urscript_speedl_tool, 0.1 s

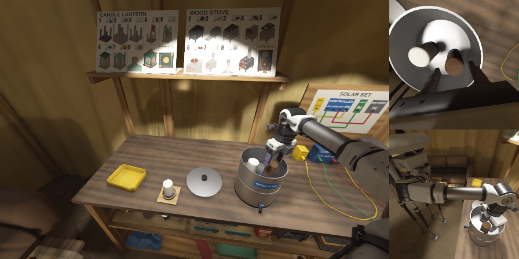R 355 457 451, -1 100 -1, 93 1 37, 66. Base. Camera 677, 0 54 84, 100 0 0

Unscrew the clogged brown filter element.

speedl(in_tool([-0.001, 0.001, 0.105, 0.01, -0.01, 0.05]), a=5)
rq_move(102)
set_base([0.000, 0.000, 0.00])
